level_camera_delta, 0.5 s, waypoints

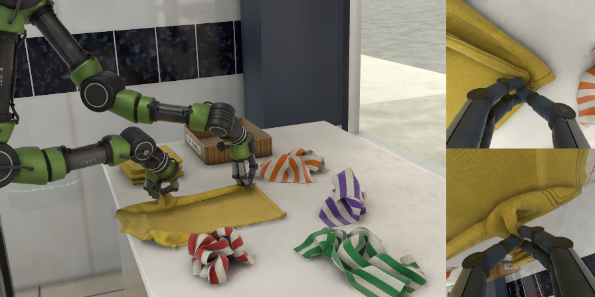R -208 585 1474, -20 74 64, -97 -23 -4, 0, tips 0 -8 145, 12 5 147, -12 5 147. L 43 610 1564, 12 99 4, 60 -11 79, 0, tips 0 2 143, 12 -5 146, -12 0 146. Base. Camera 644, -2 30 95, 100 5 0

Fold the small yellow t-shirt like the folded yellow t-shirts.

R502517494500500500501t500525486i500480490m500481490 L501504498500499500501t500479487i500519490m500517490 B500500500
